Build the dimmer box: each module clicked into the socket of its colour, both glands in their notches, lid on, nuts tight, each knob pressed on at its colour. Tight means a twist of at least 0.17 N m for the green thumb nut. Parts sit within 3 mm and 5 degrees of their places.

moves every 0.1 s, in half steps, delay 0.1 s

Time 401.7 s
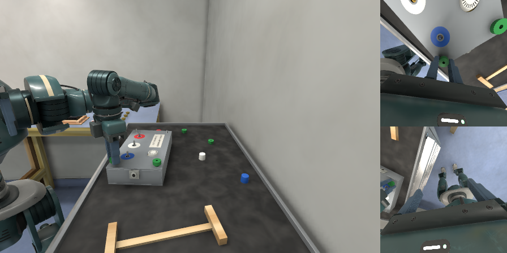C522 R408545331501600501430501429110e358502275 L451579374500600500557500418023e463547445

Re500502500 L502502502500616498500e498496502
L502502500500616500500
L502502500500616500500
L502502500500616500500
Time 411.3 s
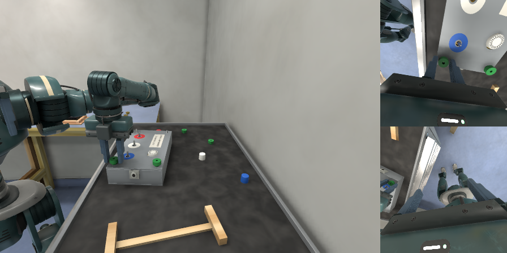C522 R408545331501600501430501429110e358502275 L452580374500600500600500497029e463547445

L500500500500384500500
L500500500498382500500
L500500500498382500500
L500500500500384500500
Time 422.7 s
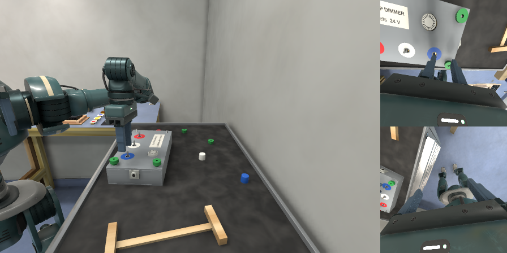C522 R408544331501600501430501429110e358502275 L460571381500599490502490401036e456546455

L576500566498406504500
L576500566500408504500e468500529
L576502566500408504500
L576502566498406504500
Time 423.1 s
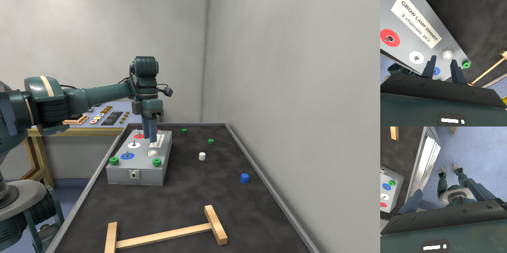C522 R408545331501600501430501429110e358502275 L476571395504599490564490424036e446544464

L576500567498406504500
L576500566498408504500
L576500566496408502500
L576500566496408502500
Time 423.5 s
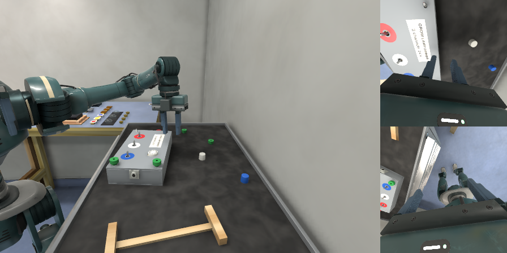C522 R408544331501600501430501429110e358502275 L492571408506599492598493481036e443544466

L576500566496406502500
L576500564496406502500e521506486
L576502564496408502500
L574502564496408502500
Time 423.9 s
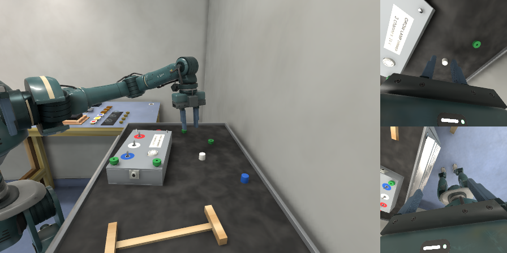C522 R408544331501600501430501429110e358502275 L506571420508599493592495540036e444543465

L574502564496408500500
L572510560498412504500
L565530552503420512500
L547544536505442514500
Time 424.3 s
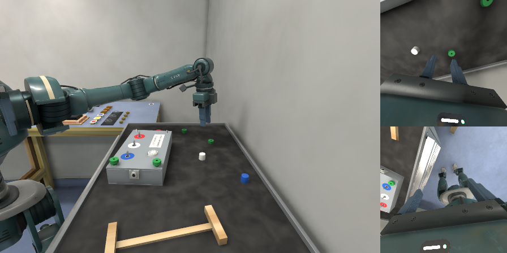C522 R407545331501600501430501429110e358502275 L521572434508600496548500588036e451545460

L526542516505472512500
L509530505503492506500
L502518500
L500508500500500500500
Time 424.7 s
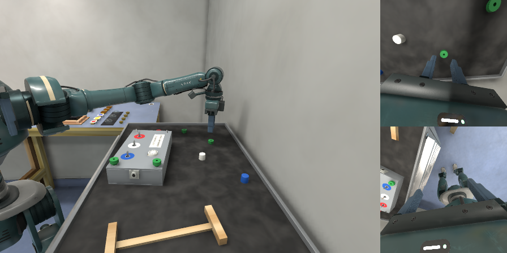C522 R408545331501600501430501429110e358502275 L528580439500600500523500597036e457547453

L502504498
hold
L500502498
hold
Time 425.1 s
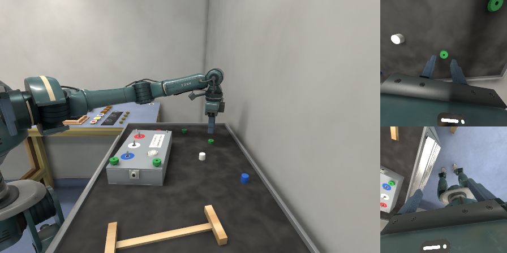C522 R408545331501600501430501429110e358502275 L528581438500600499523501597036e457547453

hold
hold
Re498508504 L502512502e504514496
L504526504
L504544504
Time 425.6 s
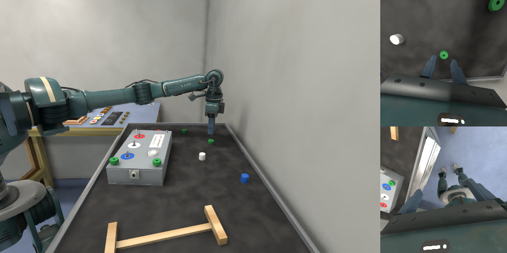C522 R408545331501600501430501429110e358503275 L528582438500600499523501597036e457548453

L504552502
L500550502502500500500
L500536500
L500518500
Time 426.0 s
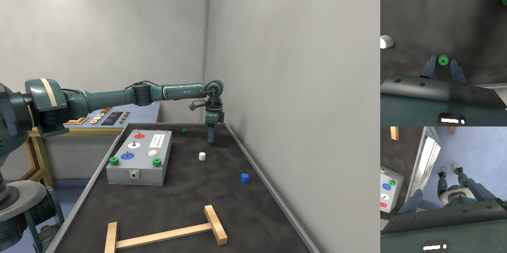C522 R408544331501600500430501429110e358503276 L529592439500600500523500597036e456549455

L500506500
hold
L500500500500500500476
hold
hold
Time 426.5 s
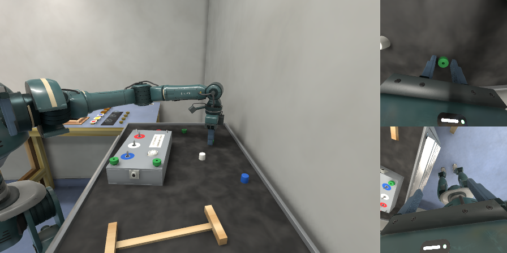C522 R408545331501600501430501429110e358503276 L529594439500600500523500597035e456549455

hold
hold
hold
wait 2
L500486500
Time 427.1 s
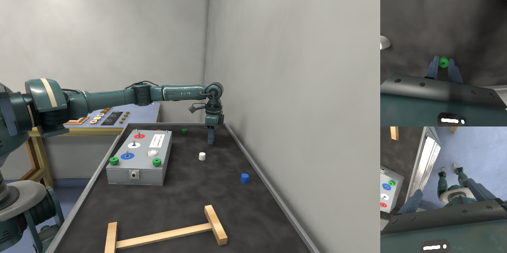C522 R408545331501600501430501429110e358503276 L529594439500600500523500597023e456549455

L500468500
L500438498
L498414498498496496500
L484406497495474486500
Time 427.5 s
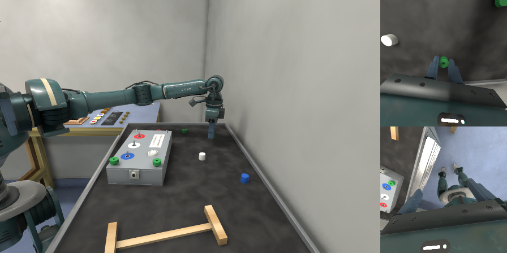C522 R408545331501600501430501429110e358503276 L529585439500600500523500597023e457549454

L463416495490448479500
L447444497486426483500
L441474493485414491500
L439492491484410499500e446490543
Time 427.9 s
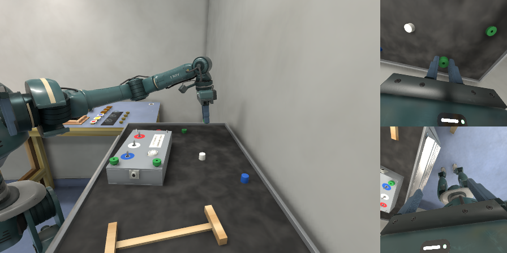C522 R407544331501600501430501429110e358503276 L520570438513599496483506598023e449545461

L439496491482408504500e449498537
L437496494482408506500
L437496494482408506500
L437496492482408506500
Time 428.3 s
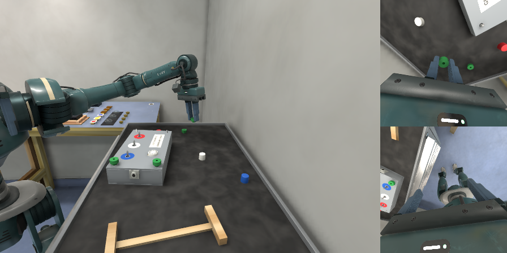C522 R408544331501600501430501429110e358503276 L508569437514599494427514566023e438544469

L437494492482408506500
L439494493485408507500e448478521
L439494493487408511500e455470514
L439494493496410518500e462448505
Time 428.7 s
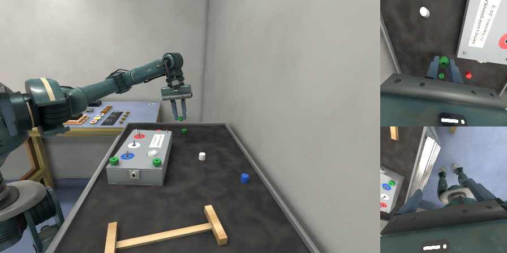C522 R408545331500600501430501429110e358503276 L496568435514599492402515514023e427541475

L443494493502414524500e469418493
L457496492506432522500e479416486
L471498495505454514500e485438485
L486502497503476506500e489462489
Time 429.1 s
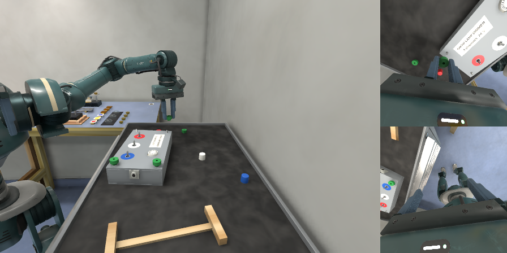C522 R407544331501600501430501429110e358503276 L484567434502600499412501453023e420527474

L496508500e491478495
L500508500
L500508502
hold
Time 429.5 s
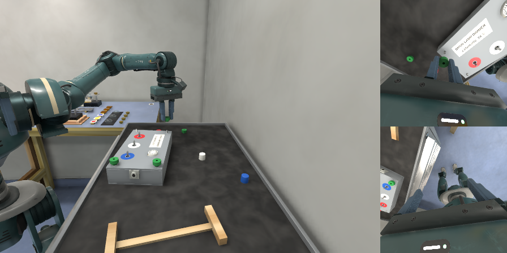C522 R408544331501600501430501429110e358503276 L483569434500600500415500447023e419521473

hold
L500500500
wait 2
L500504498
L499508492
L499514492
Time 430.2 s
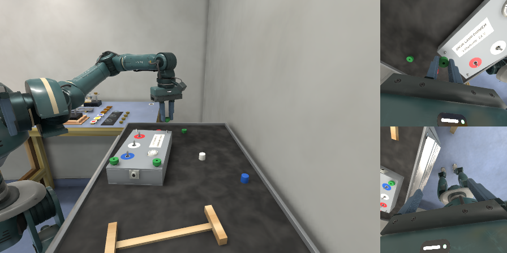C522 R408545331501600501430501429110e358503276 L483569434500600500415500447023e419522473

L500522496
L500530500
L500534500
L500530500
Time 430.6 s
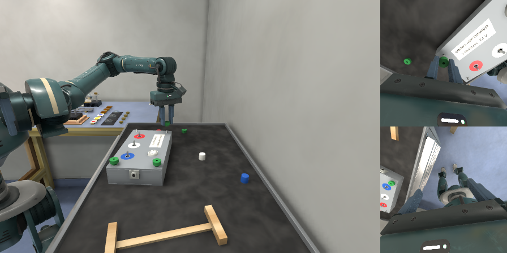C522 R408545331501600501430501429110e358503276 L483574433500600500415500447023e419522473

L500524500
L500518500
L500512500
L500512500
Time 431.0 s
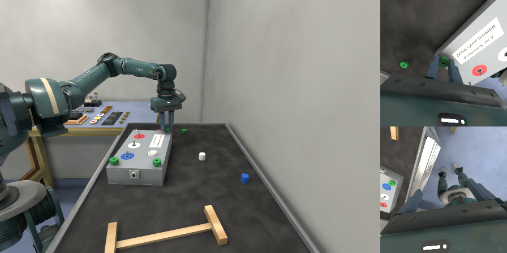C522 R408545331501600501430501429110e358503276 L483579433500600500415500447023e419523473

L500510500
L500508500
hold
L500506500
hold
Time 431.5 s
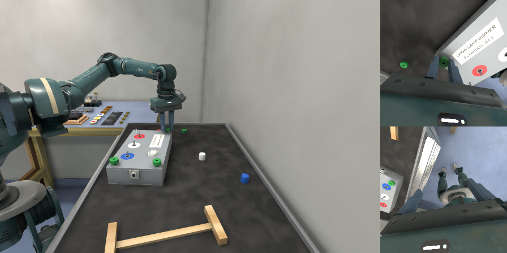C522 R407545331501600501430501429110e358503276 L483579433500600499415500447023e419523473

hold
L500506500502524500500
L500506500502550502500
L500506500502578502500e505520506
L500506500500600502500
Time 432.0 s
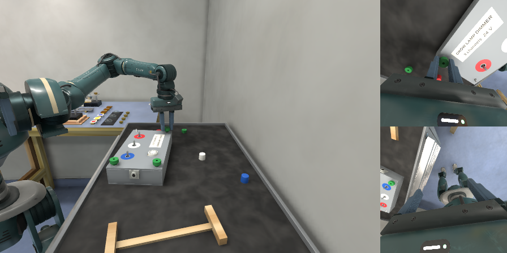C522 R407545331501600501430501429110e358503276 L483579433500600500405500468023e419523473

L500506500500612502500
L500508500502614502500e505522506
L500508500502614502500e507524505
L500508500502616502500e505522506
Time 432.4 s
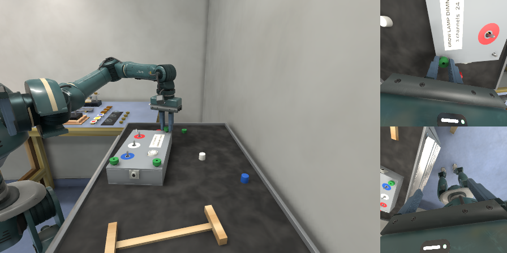C522 R407545331501600501430501429110e358503276 L483579433500600500410500543023e420528474

L500508500500616502500e504518504
L500508500500616502500e504520504
L500508500502614502500e504520504
L500508498502614502500e506516501
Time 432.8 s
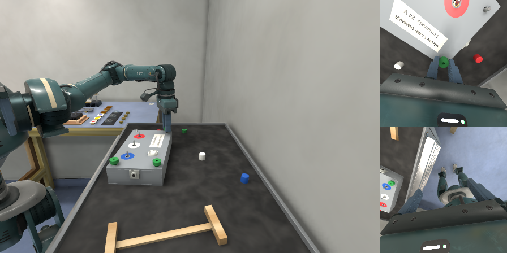C522 R407545331501600501430501429110e358503276 L482579433501600499470501595023e420532475

L500508498502616502500e506516501
L500508498502616502500e506516501
L500508498502616502500e504514502
L500508498502616502500e506512499
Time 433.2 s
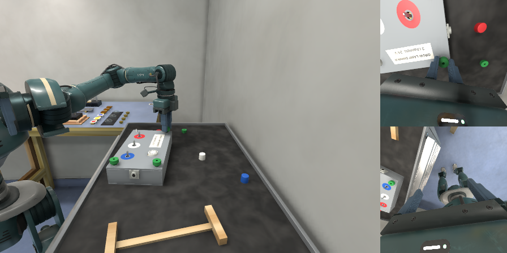C522 R407544331501600501430501429110e358503276 L483579433501600499548500588023e421535476

L500508498502616502500e506512499
L500508498502614502500e506510499
L500508496502614502500e508512499
L500508496502616502500e508514499
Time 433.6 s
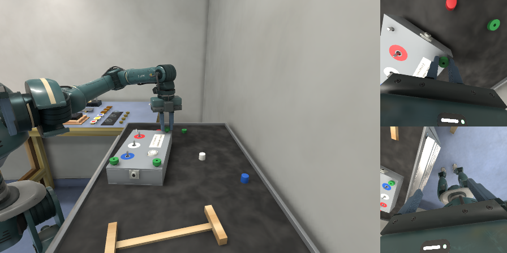C522 R407544331501600501430501429110e358503276 L483579433500600500597500525023e422538476

L500508496500616502500e506514499
L500508496500616502500e504512500
L500508496500616502500
L498508496500616504500e498492500
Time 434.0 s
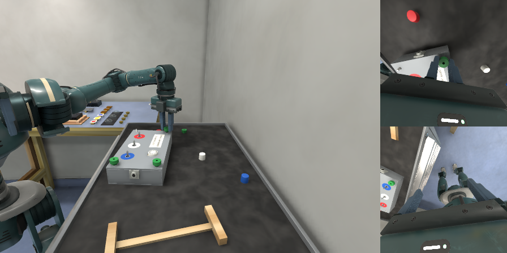C522 R407545331501600501430501429110e358503276 L483579433501600500585499447023e423540476

L498508496502616504500e500486498
L498508498502616502500e498496500
L498508498502616502500e502506500
L498508498502612504500e506510499
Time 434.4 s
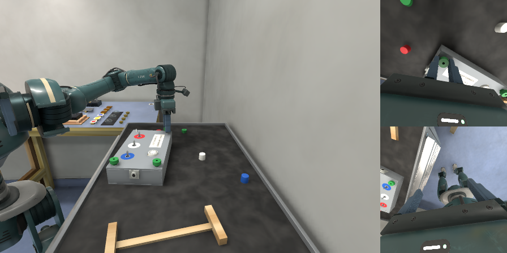C522 R407545331501600501430501429110e358503276 L483579433501600500520499402023e422539476

L498508498502592504500e506510499
L498508498502568502500
L498508498502538502500
hold
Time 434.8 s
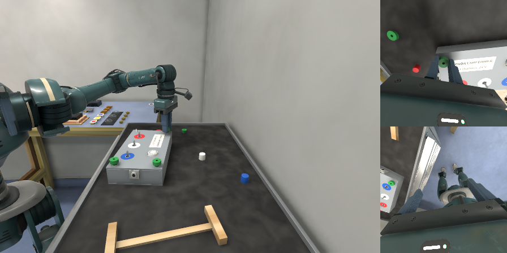C522 R407544331501600501430501429110e358503276 L483579433501600500462500407023e423541476

L498508498500504502500
hold
hold
L500500500500500500500
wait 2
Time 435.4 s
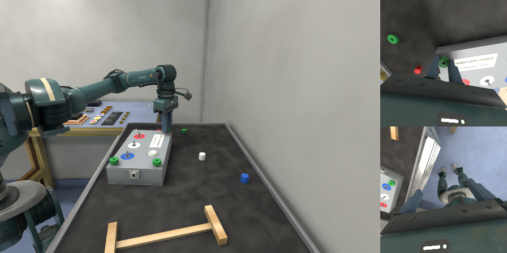C522 R408545331501600501430501429110e358503276 L483579433501600500459500409023e423541476

hold
L500504500500478502510
L498506498500450502506
L498506498500420500500
L498502500500400498500e496494500
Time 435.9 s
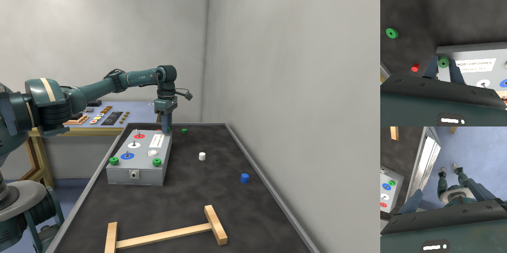C522 R408544331501600501430501429110e358503276 L483580433500600500475500403029e423540476

L500500500500388498500
L500500500500384500500
L500498500498384500500
L500498500498386498500e498490498
